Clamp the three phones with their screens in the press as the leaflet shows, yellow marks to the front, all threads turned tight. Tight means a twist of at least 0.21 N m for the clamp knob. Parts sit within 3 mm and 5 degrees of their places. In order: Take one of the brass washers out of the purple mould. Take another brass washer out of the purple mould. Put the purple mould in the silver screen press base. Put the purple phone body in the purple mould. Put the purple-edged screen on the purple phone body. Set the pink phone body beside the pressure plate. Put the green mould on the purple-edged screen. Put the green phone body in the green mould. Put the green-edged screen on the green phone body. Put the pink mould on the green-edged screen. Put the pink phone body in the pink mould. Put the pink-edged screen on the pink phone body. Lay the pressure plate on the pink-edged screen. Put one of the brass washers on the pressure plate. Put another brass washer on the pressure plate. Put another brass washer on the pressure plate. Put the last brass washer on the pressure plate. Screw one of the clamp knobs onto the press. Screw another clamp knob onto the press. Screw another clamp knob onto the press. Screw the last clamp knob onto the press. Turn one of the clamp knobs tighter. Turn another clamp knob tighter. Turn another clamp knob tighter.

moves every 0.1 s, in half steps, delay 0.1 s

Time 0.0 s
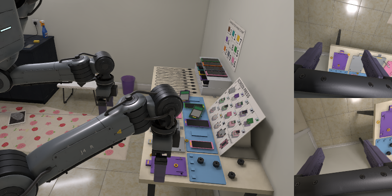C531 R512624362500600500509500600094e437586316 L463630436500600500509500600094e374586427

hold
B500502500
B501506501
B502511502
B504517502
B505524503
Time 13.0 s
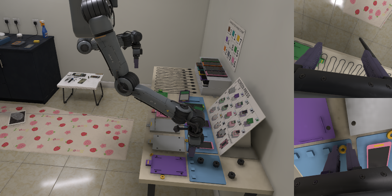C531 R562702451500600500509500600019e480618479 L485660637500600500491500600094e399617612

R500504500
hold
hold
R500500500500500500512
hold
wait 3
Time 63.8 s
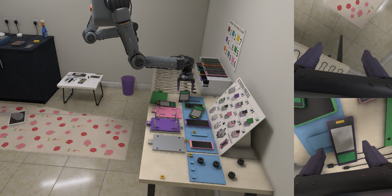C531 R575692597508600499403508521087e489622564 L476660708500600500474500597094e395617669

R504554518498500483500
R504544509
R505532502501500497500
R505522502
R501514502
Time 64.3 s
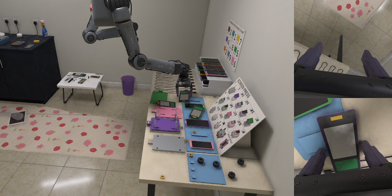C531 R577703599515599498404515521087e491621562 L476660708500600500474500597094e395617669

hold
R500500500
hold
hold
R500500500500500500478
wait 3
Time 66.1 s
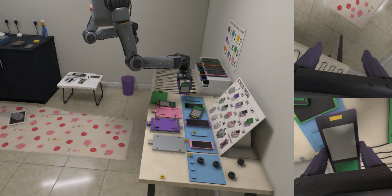C531 R574682595516599498405516528073e482624559 L476660709500600500474500597094e395617669

R454492405501544506500
R451500399501546506500
R454500400502546504500
R452500401502546504500
R452500401503546505500
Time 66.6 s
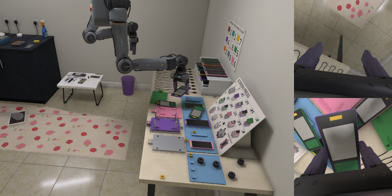C531 R562680569509599494425511565073e466626555 L476660709500600500474500597094e395617669

R453500403503546505500
R453500403502546504500
R453500403504546503500
R454498405504546503500
R454498405504546503500
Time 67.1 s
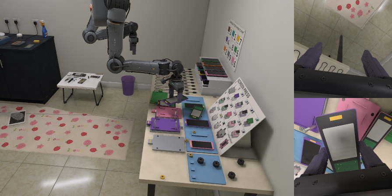C531 R548680542503600495459505591073e457626559 L476660708500600500474500597094e395617669

R454498405504546503500
R454500405503546501500
R459510411503542501500
R465528423503536501500
R477546449503524501500
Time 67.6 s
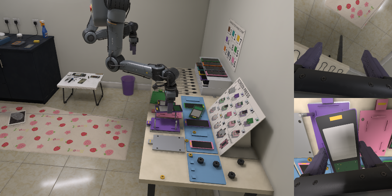C531 R536682516500600499500501600073e458626563 L476660708500600500474500597094e395617669

R490558478500510500500
R500560496
R502554499500500500500
R502538499
hold
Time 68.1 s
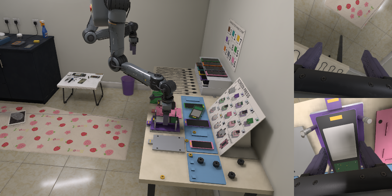C531 R534695512500600500508500600073e461626563 L476660709500600500474500597094e395617669

R501502502
hold
hold
R499506498501500502500
R499514498
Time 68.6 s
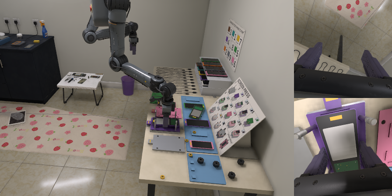C531 R534698512500600500508500600073e461626563 L476660709500600500474500597094e395617669

R501514497501500502500
R502510499
R500508500
hold
hold
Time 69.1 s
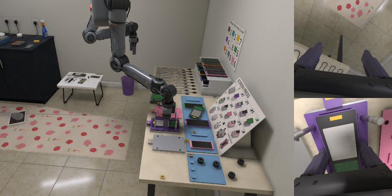C531 R534701511498600501508499600073e463626562 L476660708500600500474500597094e395617669

R500500500
hold
R500500500500500500500
hold
R500500500500500500512
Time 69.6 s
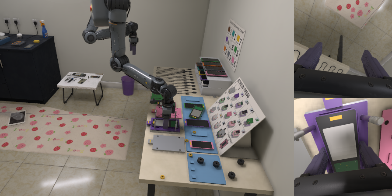C531 R534701511498600501508499600073e463626562 L476660709500600500474500597094e395617669

hold
hold
hold
hold
hold
R500494500
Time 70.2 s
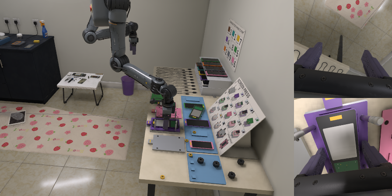C531 R534701511498600501508499600085e463626562 L476660709500600500474500597094e395617669

R500478500499500498500
R500456500
R498430501
R500418500499500498500
R500428500
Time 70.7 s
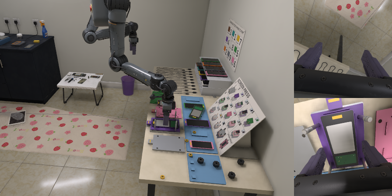C531 R534688511500600500508500600085e460626563 L476660709500600500474500597094e395617669

R500450500
R500476500
hold
hold
R528500502
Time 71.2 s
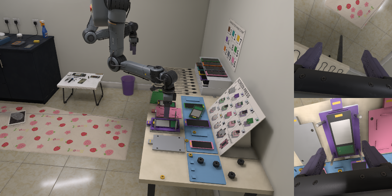C531 R534680511500600500508500600085e459626563 L476660709500600500474500597094e395617669

R558500505
R587498509
R601500511
R608500512
R611498513
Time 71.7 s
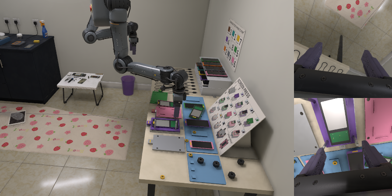C531 R554680513500600500508500600085e476625554 L476660709500600500474500597094e395617669

R611500513
R609504514
R604508512
R594514510499500498500
R568524507
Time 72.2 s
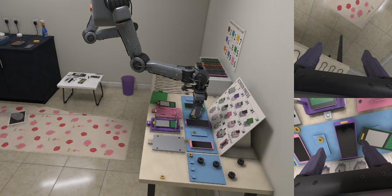C531 R583681517499600500508500600085e501616548 L476660709500600500474500597094e395617669

R538532506
R515526504
hold
hold
hold
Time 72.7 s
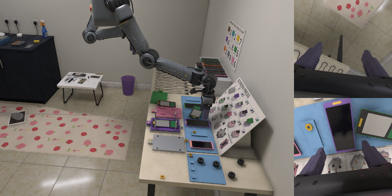C531 R591686518500600500508501600085e507612548 L476660709500600500474500597094e395617669

B500500501
B499498511
B498494528
B496491544
B496490551
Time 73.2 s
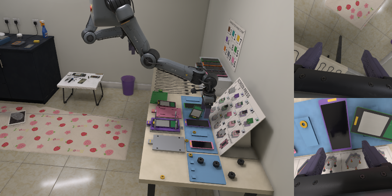C531 R596686525500600500503500600085e512613551 L470660709500600500469500595094e391617664

B496491546
B497494532
hold
hold
hold
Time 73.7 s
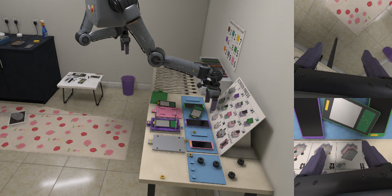C531 R605686541500600499491501600085e518613555 L459660708500600500458500591094e386617656

hold
hold
R485500477500506500500
R469500451500512500500
R454502426500516500500
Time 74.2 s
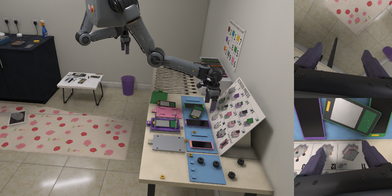C531 R604686539500600500493500600085e516613555 L459660709500600500458500591094e386617656

R447500415500518500500
R451500424500518500500
R465500443500514500500
R482500472
R495500491
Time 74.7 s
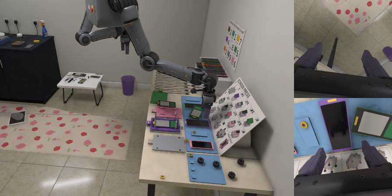C531 R591686518501600500509500600085e507618550 L459660708500600500458500591094e387617656

hold
hold
R506520500
R515540500
R518552499
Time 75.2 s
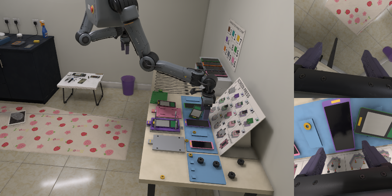C531 R592690518500600500508500600085e510616549 L459660708500600500458500591094e386617656

R516556498501500502500
R510548499
R504536501
R500526500
R498518501
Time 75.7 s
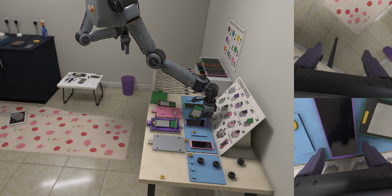C531 R595702518499600500508500600085e518611547 L459660708500600500458500591094e386617656

hold
R500502500
hold
hold
R502500499499500498479
